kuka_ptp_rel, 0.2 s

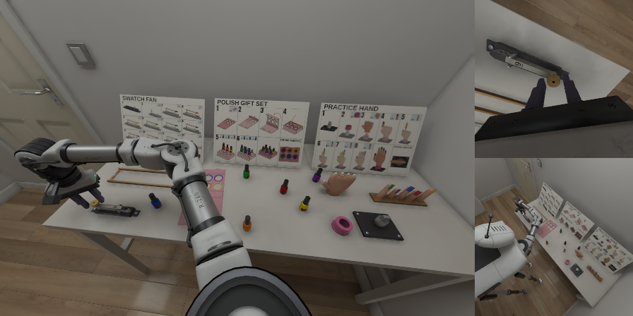R joints -29 95 -89 74 -85 93 -116, 483 564 55, 0 0 -100, -63 77 0, 34. Torso joints 526. Base. Camera 253 13 545, 73 11 -67, 15 -99 0

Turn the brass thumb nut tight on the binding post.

PTP_REL {A1 -0.16, A2 -0.21, A3 0.27, A4 -0.10, A5 -0.25, A6 0.33, A7 -22.54}
